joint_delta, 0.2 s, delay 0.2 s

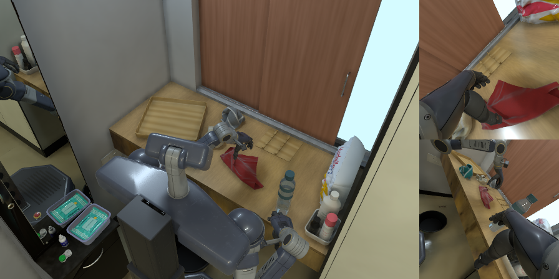R joints -50 -25 93 136 77 -100 -41, 293 -231 932, 15 15 -98, 71 67 21, 96, tips 15 -12 123, 21 105 125, 4 106 125, -13 107 122, -28 104 102. L joints 20 46 -43 87 22 -82 17, 598 111 908, 4 -1 -100, -98 20 -4, 85, tips 15 3 124, 21 -97 125, 4 -97 126, -13 -97 122, -28 -96 107. Torso joints 551. Base. Camera -453 -498 2235, 55 43 -72, 60 -80 -1

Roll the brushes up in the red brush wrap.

Rt500500500i500501500m500500500r500500500l500500500 L523452485513509528451511t500506500i500494500m500495500r500494500l500494497 B500500500
